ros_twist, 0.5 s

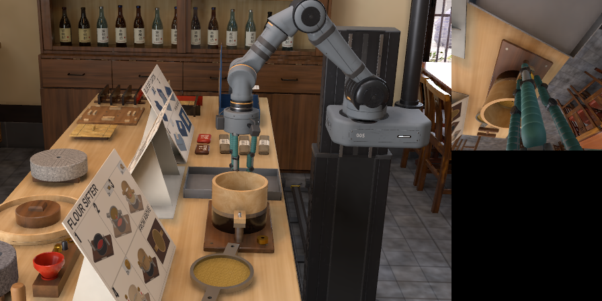R 285 -384 104, 5 0 -100, -92 38 -5, 35. Base. Camera 1997 -396 772, -95 -2 -32, -2 100 2

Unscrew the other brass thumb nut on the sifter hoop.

twist: {linear: {x: 0.001, y: -0.001, z: 0.000}, angular: {x: 0.12, y: 0.00, z: -2.24}}
gripper: {position: 0.035}
cmd_vel: {linear: {x: 0.000, y: 0.000}, angular: {z: 0.000}}
